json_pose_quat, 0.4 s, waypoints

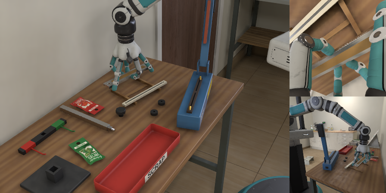R 627 393 56, -1 -1 -100, 99 10 -1, 34, tips 0 -24 133, 100 -33 140, 14 20 132, -14 21 132, -95 -31 143. Base. Camera -346 1079 731, 66 -52 -54, -63 -78 -3
{"arm": {"position": [0.627, 0.393, 0.056], "rotation": [0.001, -0.671, -0.742, 0.006], "gripper": 0.034, "thumb": [0.000, -0.024, 0.133], "index": [0.100, -0.033, 0.140], "middle": [0.014, 0.020, 0.132], "ring": [-0.014, 0.021, 0.132], "little": [-0.095, -0.031, 0.143]}, "base": [0.000, 0.000, 0.000]}

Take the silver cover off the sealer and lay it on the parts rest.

{"arm": {"position": [0.628, 0.394, 0.051], "rotation": [-0.002, -0.670, -0.742, 0.001], "gripper": 0.019, "thumb": [0.000, -0.016, 0.127], "middle": [0.013, 0.013, 0.129], "ring": [-0.012, 0.014, 0.129], "little": [-0.096, -0.031, 0.142]}}
